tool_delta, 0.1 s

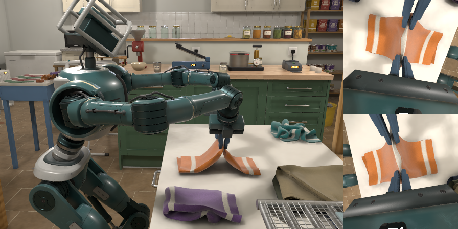R 179 408 1019, 0 92 40, 100 1 -2, 7. L 180 406 1111, -2 95 -31, -100 -1 2, 8. Base. Camera 1312, 0 28 96, 100 0 0

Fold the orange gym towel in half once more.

R509501479500500500497 L507499477500500500496
